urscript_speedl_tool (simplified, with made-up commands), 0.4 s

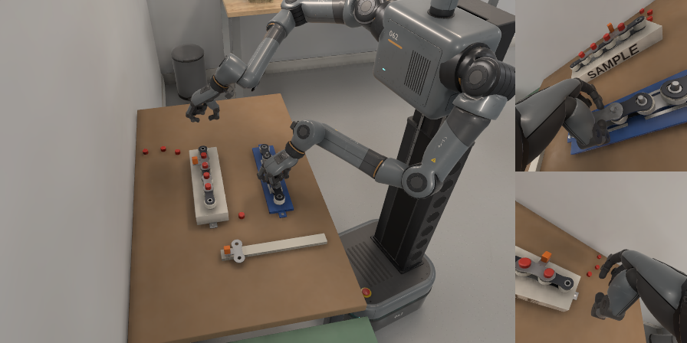R -197 859 1159, 0 100 1, -100 0 0, 16, tips 17 24 107, 26 69 109, 6 44 75, -13 40 66. L 40 972 970, 0 100 5, 93 -2 37, 11, tips 17 -27 108, 25 -63 109, 6 -45 65, -14 -43 58. Base. Camera 1012, -1 69 72, 100 2 0

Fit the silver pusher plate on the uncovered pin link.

right: speedl(in_tool([0.000, 0.000, 0.000, 0.00, 0.00, 0.00]), a=5)
right: rq_move(212)
right: set_thumb([0.000, 0.000, 0.000])
right: set_index([0.000, 0.000, 0.000])
right: set_middle([0.000, 0.000, 0.000])
right: set_ring([0.000, 0.000, 0.000])
left: speedl(in_tool([0.002, 0.001, -0.036, 0.00, 0.00, 0.00]), a=5)
left: rq_move(210)
left: set_thumb([0.000, 0.006, 0.000])
left: set_index([0.000, -0.015, 0.000])
left: set_middle([0.000, 0.001, 0.015])
left: set_ring([0.000, 0.004, 0.014])
set_base([0.000, 0.000, 0.000])
